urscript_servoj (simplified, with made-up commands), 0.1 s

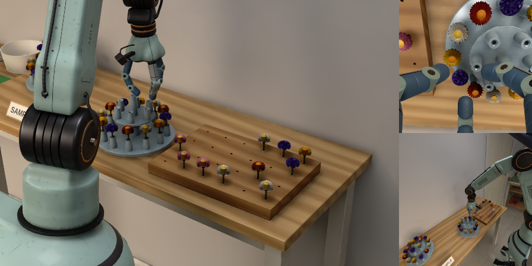R joints -21 10 113 -6 49 -37, 385 141 1009, 1 -2 -100, 48 88 -1, 39, tips 0 -28 146, 24 14 147, -24 14 147. Torso joints 268. Base. Camera -748 -852 1713, 70 52 -48, 59 -81 -1
servoj([-0.3633, 0.1735, 1.9766, -0.0966, 0.8574, -0.6521])
rq_move(185)
set_thumb([0.000, -0.028, 0.146])
set_index([0.024, 0.014, 0.147])
set_middle([-0.024, 0.014, 0.147])
set_torso([0.268])
set_base([0.000, 0.000, 0.0000])

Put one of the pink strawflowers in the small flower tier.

servoj([-0.2457, 0.1452, 2.0658, -0.0813, 0.7871, -0.7651])
rq_move(184)
set_base([0.000, 0.000, -0.0001])
